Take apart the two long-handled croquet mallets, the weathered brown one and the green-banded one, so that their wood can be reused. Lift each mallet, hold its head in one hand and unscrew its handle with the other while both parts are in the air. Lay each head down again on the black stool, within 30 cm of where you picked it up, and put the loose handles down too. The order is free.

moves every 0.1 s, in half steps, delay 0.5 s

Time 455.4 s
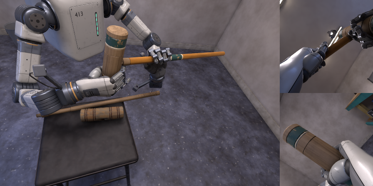C547 R492573347542485589590492456004t515536621i519563623m505548623r488555621l472590609e403619349 L527571347517447417543580458000t554400578i522435596m505446583r488453575l470447580e529602441

Li500503498m500501497
L499498501r500500498
Ri502497500r500498500l501500500 Li500502498m500501497r500500498l500501499
L499500501506502502500i500502498
L497502500513502506500i500502498m500501497r500500498
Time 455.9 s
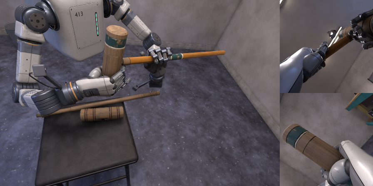C547 R492573347542485589590492456004t515536621i519563623m505548623r488554621l472590609e403619349 L527570347517447417543580458000t554400578i522438594m505448581r488454573l470448579e530601441

Rr500502500 L499506501519502512500i500502498l501501499
Rr500504501 L497508503523502513500i500502498m500501497r500500498
L497506503523504513500i500502498
Rr500499500 L496506502525504514500i500502498m500501497r500500498l500501499
L496506502525504514500i500502498
